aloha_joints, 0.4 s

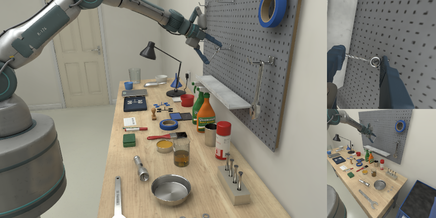R joints 20 47 65 114 -17 -13, 852 -369 498, 70 -54 -48, 34 -34 88, 82. Torso joints 448. Camera -217 -880 644, 73 58 -37, 61 -79 -3
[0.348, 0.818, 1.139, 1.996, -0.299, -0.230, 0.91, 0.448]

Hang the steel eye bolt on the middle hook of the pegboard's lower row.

[0.330, 0.863, 1.112, 1.671, -0.346, -0.166, 0.80, 0.448]
